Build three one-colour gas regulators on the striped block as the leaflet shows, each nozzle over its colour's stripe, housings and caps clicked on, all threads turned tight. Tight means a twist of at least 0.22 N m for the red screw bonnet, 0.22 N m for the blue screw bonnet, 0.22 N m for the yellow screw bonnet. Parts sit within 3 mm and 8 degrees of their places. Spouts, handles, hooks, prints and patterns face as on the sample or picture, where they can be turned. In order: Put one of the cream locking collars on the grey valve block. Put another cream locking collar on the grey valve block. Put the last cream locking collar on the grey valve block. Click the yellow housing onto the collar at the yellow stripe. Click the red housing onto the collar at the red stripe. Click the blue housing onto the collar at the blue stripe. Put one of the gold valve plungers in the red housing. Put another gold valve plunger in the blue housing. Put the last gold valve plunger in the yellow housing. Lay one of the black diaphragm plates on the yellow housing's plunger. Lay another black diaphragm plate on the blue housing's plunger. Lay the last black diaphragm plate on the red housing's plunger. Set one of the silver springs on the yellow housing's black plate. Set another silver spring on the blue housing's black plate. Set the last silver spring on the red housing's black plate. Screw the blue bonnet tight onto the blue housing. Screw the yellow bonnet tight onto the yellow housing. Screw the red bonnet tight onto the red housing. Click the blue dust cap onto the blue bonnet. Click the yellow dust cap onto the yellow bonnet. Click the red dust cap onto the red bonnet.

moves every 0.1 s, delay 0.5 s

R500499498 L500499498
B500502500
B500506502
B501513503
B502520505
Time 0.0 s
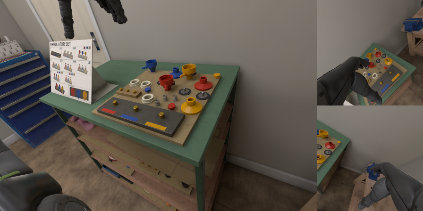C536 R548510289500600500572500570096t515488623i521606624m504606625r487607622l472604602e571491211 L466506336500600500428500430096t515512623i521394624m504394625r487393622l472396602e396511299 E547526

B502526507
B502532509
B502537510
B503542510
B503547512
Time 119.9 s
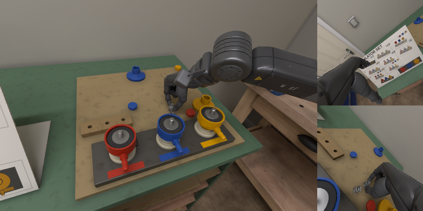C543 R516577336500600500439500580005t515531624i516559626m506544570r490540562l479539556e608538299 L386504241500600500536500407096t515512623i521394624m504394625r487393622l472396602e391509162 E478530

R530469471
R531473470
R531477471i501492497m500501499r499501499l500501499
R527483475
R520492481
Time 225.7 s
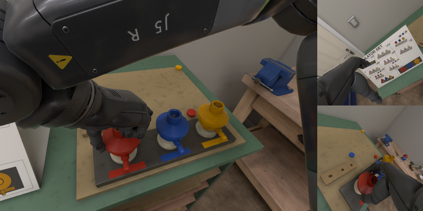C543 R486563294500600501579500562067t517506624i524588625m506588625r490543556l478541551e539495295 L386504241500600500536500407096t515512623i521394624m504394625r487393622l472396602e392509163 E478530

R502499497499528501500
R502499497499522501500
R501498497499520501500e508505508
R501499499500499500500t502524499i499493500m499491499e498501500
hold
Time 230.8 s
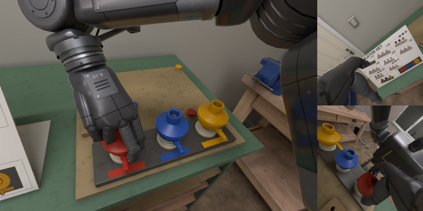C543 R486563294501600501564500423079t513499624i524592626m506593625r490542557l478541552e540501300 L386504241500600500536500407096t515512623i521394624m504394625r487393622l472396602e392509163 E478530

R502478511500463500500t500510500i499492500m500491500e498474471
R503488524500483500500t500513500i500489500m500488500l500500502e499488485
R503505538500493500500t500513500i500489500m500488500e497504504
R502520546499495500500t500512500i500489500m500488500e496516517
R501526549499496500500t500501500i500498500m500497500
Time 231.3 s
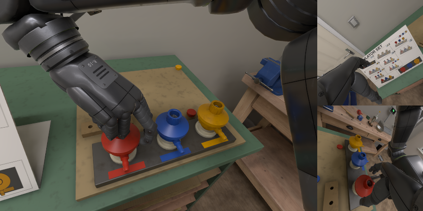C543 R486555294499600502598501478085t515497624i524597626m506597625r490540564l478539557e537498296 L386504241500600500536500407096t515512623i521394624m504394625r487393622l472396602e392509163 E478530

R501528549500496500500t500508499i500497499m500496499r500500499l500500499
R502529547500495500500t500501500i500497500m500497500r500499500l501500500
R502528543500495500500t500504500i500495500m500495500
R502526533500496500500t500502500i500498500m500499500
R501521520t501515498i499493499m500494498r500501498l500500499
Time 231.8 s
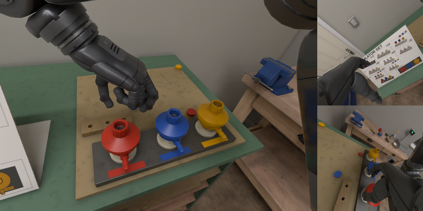C543 R487556311499600500600501506051t515514624i524581626m506580625r490541566l479539560e536494292 L386503241500600500536500407096t515512623i521394624m504394625r487393622l472396602e392509163 E478530

R501514509501499501500t500501500i500498500m500499500r500501500l499500500e496505503
R500508502t500506500i500496500m500495500r500500499l500500499e497501500
Rt499493501i501502500m500502501r500500501l500500501
R501501499i500501500
hold
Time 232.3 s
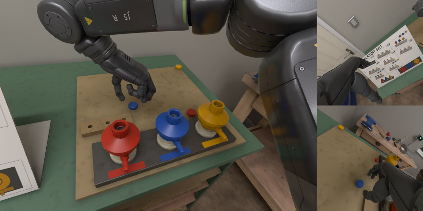C543 R487570332500600498599501514043t515518624i524577625m506576625r490540566l479539559e534506302 L386503241500600500536500407096t515512623i521394624m504394625r487393622l472396602e392509162 E478530

hold
hold
R501500499
R500504500500500499500
R499508501t501503500i500498500m500498500
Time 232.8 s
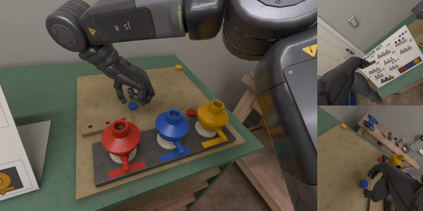C543 R487573333499600499599501514040t515520624i524575625m506575625r490540566l479539560e533507303 L386504241500600500536500407096t515512623i521394624m504394625r487393622l472396602e392509163 E478530

R500510501t501505500i500496500m500495500
R501509500501500500500i500496500
R502505499t500504500i500496500m500495500
R501501499t500503500i500496500m500496500
Rt500503500i500496500m500496500
Rt500503500i500496500m500496500
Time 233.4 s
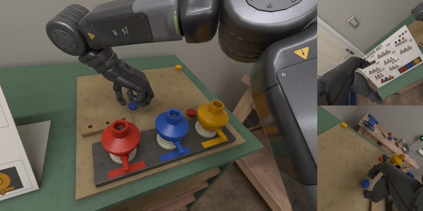C543 R486576334500600499599500514039t515520624i523574625m506574625r490540566l479539560e532509304 L386504241500600500536500407096t515512623i521394624m504394625r487393622l472396602e392509163 E478530

Rt500503500i500496500m500496500
Rt500504500i500496500m500495500
Rt499500500i501500500m501500500
Rt500509498i500497499m500497499r500500499l500500499
Rt501518495i499493498m500493497r500500497l500500497
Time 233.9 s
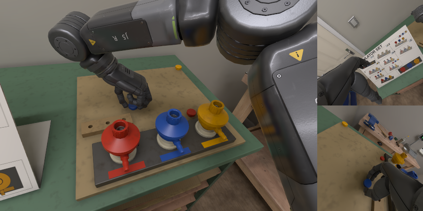C543 R486578334500600500599500514027t515525624i523568625m506567625r490540566l479539560e531510304 L386504241500600500536500407096t515512623i521394624m504394625r487393622l472396602e392509163 E478530

R501496500t503524492i498489497m499489495l501500497
R501490500r500500497
R502481498500496500500t502522493i498487496m499487495r500500497l501501498
R504471497500489500500l500500498
R509465492500481500500m500488495r500500497l500500498
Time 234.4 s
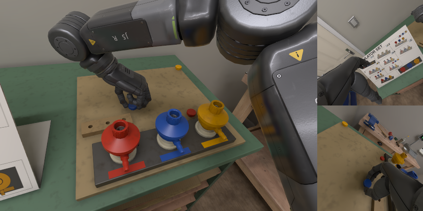C543 R486578334500600500599500514023t515527624i524566625m506565625r490540565l479539559e531510304 L386504241500600500536500407096t515512623i521394624m504394625r487393622l472396602e392509163 E478530

R515463484500476500500t502523492r500500497l500500498
R522466475500473500500
R528470469500472500500r500501497l500501498e547474482
R531473466500472500500
R532475464500473500500
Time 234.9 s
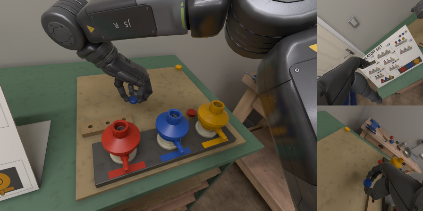C543 R487569333500600500597500524021t515529624i524565625m505564625r490540561l479540555e533506303 L386504241500600500536500407096t515512623i521394624m504394625r487393622l472396602e392509162 E478530

R531478465500473500500r499501499l500501499
R531480466499471500500
R526486471499474500500e546502487
R520494478500481500500r500502499l500500499e533506493
R512501487500489499500e518509502
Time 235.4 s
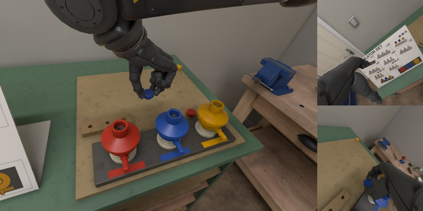C543 R499554319500600500574500567021t515529624i524565625m506564625r491541557l479541552e555494295 L386504241500600500536500407096t515512623i521394624m504394625r487393622l472396602e391509163 E478530

R506504495e507510508
R502504499e501507508
hold
hold
R501499500
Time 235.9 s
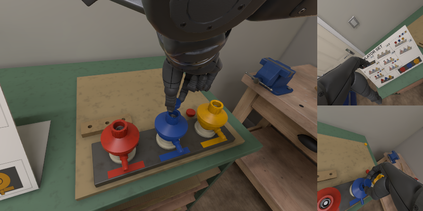C543 R511547305499600501540499592021t515529624i524565625m506564625r490543556l478542551e579493289 L386504241500600500536500407096t515512623i521394624m504394625r487393622l472396602e391509163 E478530

hold
hold
hold
hold
R501500500
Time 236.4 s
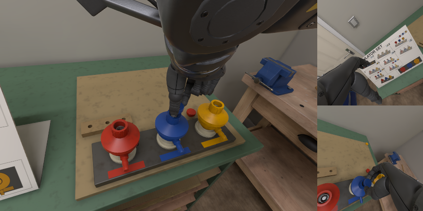C543 R512548304500600500538500592021t515529624i524565625m506564625r490543556l478541551e580496291 L386503241500600500536500407096t515512623i521394624m504394625r487393622l472396602e391509163 E478530

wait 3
R501500501
R501503501
R501505501
R501505501
R501505500
R501505500
R502505500
R502504500
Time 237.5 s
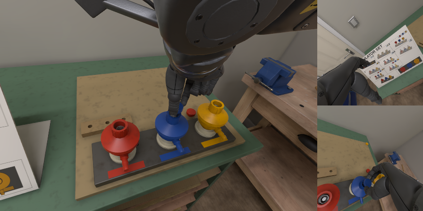C543 R512549304500600500539500592021t515529624i524565625m506564625r490543556l478541551e580496291 L386503241500600500536500407096t515512623i521394624m504394625r487393622l472396602e391509163 E478530

R501499500
hold
hold
hold
hold
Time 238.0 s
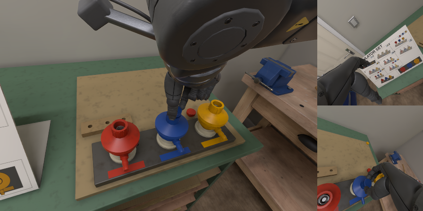C543 R512552304500600500538500592021t515528624i524565625m506563625r490543556l478541551e580497292 L386503241500600500536500407096t515512623i521394624m504394625r487393622l472396602e391509163 E478530

hold
R502504500
R502508500t503531488i498484495m500485494
R502510500t504533486i498483494m500485493
R501513500
R501515501
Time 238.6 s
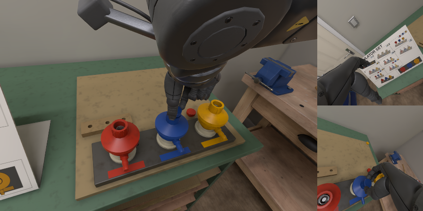C543 R512552304500600500539500592021t515528624i524565625m506563625r490543556l478541551e580497292 L386503241500600500536500407096t515512623i521394624m504394625r487393622l472396602e391509163 E478530

R501516501498499500500
R501516501
hold
hold
R501509501
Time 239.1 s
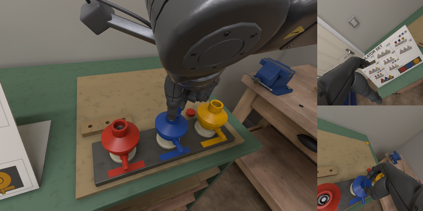C543 R512553305500600502539499592020t516529624i525564625m507564624r490543556l478541551e580498294 L386504241500600500536500407096t515512623i521394624m504394625r487393622l472396602e391510163 E478530

R501503501t502526491i497488497m499488497
R501500501t501509498i499496499m499496499
R501498500t500499500i500500499m500500499
R501498500t500499500i500501500m500501499
Rt500499500i500502500m501502499
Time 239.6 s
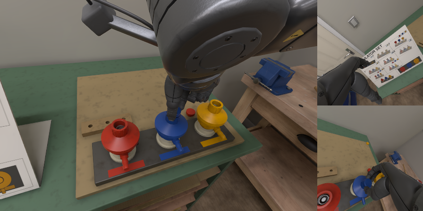C543 R512553305499600502538499592020t516528624i525564625m507563623r490543556l478541551e580498294 L386504241500600500536500407096t515512623i521394624m504394625r487393622l472396602e391510164 E478530

Rt500499499i500502500m500502499
Rt500495500i500505500m500506500r500499501l500499501
Rt500492500i500508500m500509501r500499502
R501498500t500494501i499507501m500507502r500498506l501498505
R501491500r500499504l501499504
R501482502i499502500m499502501r500498507e502495493
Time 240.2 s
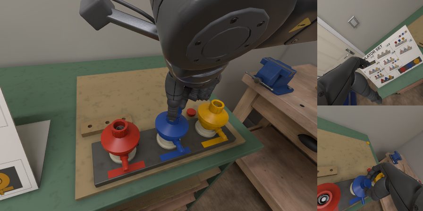C543 R512552304500600500538500592025t515525624i525566625m507566623r490543556l478541551e580498293 L386503241500600500536500407096t515512623i521394624m504394625r487393622l472396602e391509163 E478530

R503479510500498500500r500499505l500500502
R505483522500497500500
R508494537500495500500r500500502l500500502
R510505548500494500500
R511513554500494500500l500500502e515522513
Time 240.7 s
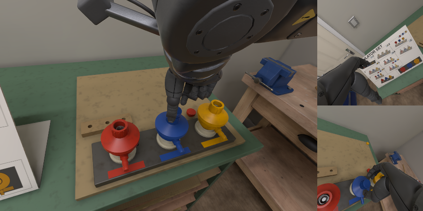C543 R512550304500600500538500592041t515518624i524575626m507574625r490541561l478539555e580498293 L386503241500600500536500407096t515512623i521394624m504394625r487393622l472396602e391509163 E478530

R510515554501494500500e512520511
R509515552501495500500e510519510
R509515552501495501500l501500501e507520511
R510515553501495501500e506519510
R510515553501494501500e503517510
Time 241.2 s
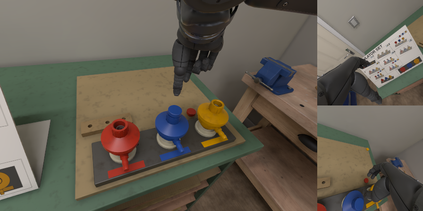C543 R515546321500600499531501595042t515518625i524575625m506575625r490540566l478539558e585502294 L386503241500600500536500407096t515512623i521394624m504394625r487393622l472396602e391509163 E478530

R510516552501494500500
R509515552501495500500
R509515553501495500500
R509514553501494501500
R509514552501494501500
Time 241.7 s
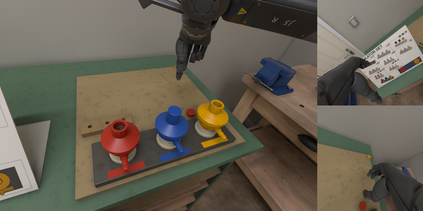C543 R519554348500600499522501598042t515518625i524575625m506575625r490540566l479539559e590512300 L386503241500600500536500407096t515512623i521394624m504394625r487393622l472396602e391509163 E478530

R509515551501495501500
R509516551501494500500
R508516548501494500500
R505516538501495501500
R503515525501497501500
